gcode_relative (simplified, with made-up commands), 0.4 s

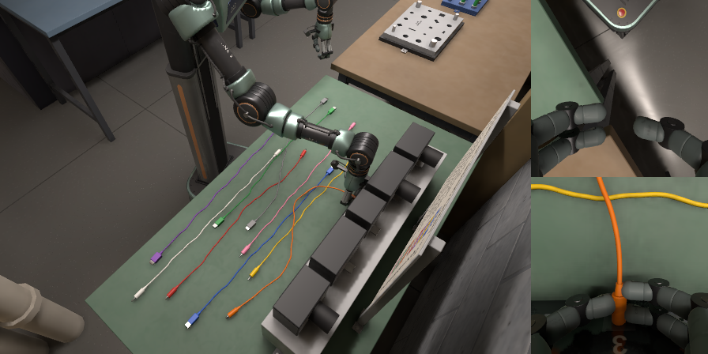R 594 -323 28, 6 1 -100, 28 96 2, 5, tips 0 -12 128, 12 9 130, -12 10 131. L 332 280 90, 0 0 -100, -64 77 0, 23, tips 0 21 129, 12 -19 130, -12 -19 130. Base. Camera 540 -941 954, -20 53 -82, 94 33 -2

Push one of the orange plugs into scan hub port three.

T1 G91 G1 X-9.8 Y2.6 Z12.6 A0.0 B0.0 C-1.0 S21.6
T1 M100 (thumb) 0.0 -16.8 7.8
T1 M100 (index) 0.0 17.2 5.2
T1 M100 (middle) 0.0 17.8 5.5
T2 G91 G1 X0.0 Y0.0 Z0.0 A0.0 B0.0 C0.0 S23.4
